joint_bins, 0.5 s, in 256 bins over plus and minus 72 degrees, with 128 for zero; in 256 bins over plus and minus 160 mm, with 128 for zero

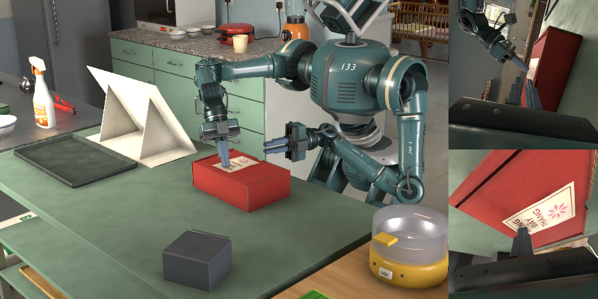R joints 90 28 -87 82 -83 64 -15, 565 -28 96, 19 46 -87, -92 38 0, 0. L joints 12 17 -59 132 -48 -61 -36, 416 -2 107, 96 -27 1, 0 -1 -100, 11. Torso joints 343. Base. Camera 1693 1220 777, -63 -69 -36, -73 68 -3

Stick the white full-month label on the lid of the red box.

128 133 127 141 124 126 137 0 128 129 126 131 127 125 128 66 130 128 128 128
